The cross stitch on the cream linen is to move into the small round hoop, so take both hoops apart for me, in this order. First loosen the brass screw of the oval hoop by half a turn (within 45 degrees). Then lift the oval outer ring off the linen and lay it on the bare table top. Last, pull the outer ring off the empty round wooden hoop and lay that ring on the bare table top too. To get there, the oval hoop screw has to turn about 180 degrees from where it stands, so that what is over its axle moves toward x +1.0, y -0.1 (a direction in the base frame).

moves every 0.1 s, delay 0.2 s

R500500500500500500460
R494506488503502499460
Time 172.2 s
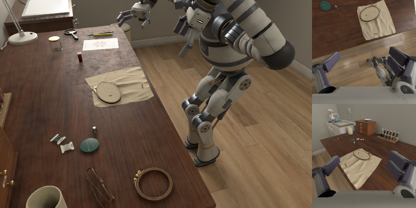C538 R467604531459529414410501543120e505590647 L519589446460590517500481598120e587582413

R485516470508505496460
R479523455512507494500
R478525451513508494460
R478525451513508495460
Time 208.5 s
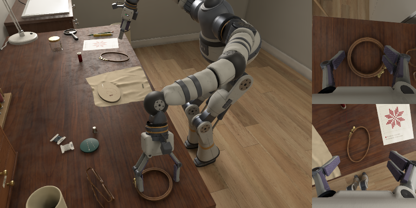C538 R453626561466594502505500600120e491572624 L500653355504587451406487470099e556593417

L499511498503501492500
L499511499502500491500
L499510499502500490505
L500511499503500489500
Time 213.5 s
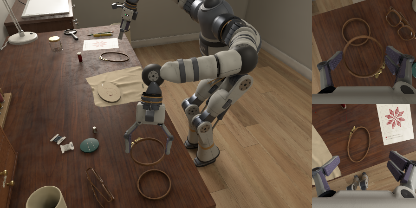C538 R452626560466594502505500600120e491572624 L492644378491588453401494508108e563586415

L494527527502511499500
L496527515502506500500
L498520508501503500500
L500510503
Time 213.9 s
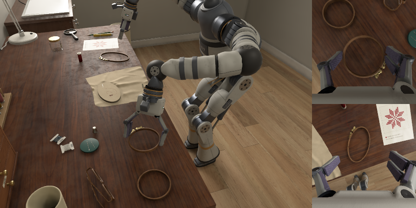C538 R453626560466594502505500600120e491572624 L488650393481588456405495530108e565587414

hold
hold
L500502500500500500512
hold
hold
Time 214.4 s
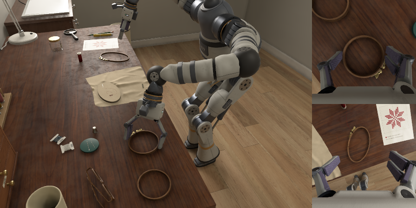C538 R452626560466594502505500600120e491572624 L488655395480588457406494533108e565589414

hold
hold
hold
L500498500
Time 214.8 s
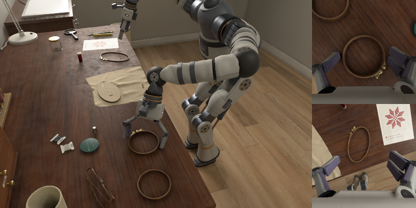C538 R452626560466594502505500600120e491572624 L488656395480588457406495533120e564589414

L500488500
L501478501
L505469504
L510467509e512494498
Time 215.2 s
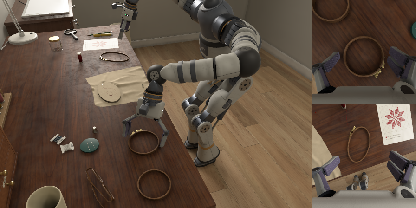C538 R452626560466594502505500600120e491572624 L488653395480588457406494533120e565588414

L515465514
L519465517
L521465519
L520467518
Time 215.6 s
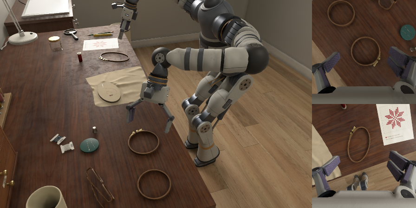C538 R452626560466594502505500600120e491572624 L492639399479588457406494533120e570585414

L513479511
hold
L501499500
L500500500
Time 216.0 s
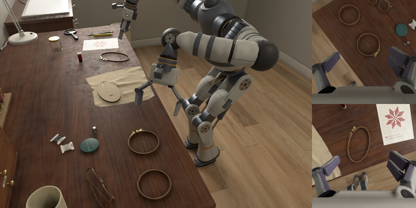C538 R453626560466594502505500600120e491572624 L499628405479588457406494533120e576583413

hold
hold
hold
hold
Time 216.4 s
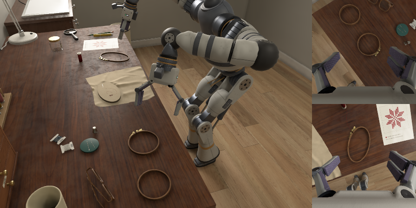C538 R453626560466594502505500600120e491572624 L499628405480588457406494533120e576582413

hold
hold
hold
hold
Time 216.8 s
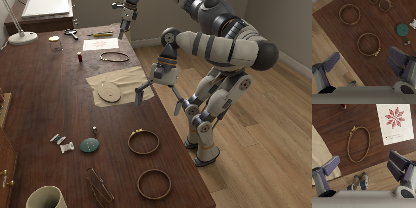C538 R452626560466594502505500600120e491572624 L499628405480588457406494533120e576582413

hold
hold
hold
hold
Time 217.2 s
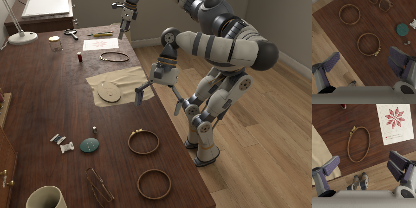C538 R452626560466594502505500600120e491572624 L499628405480588457406494533120e576582413

done
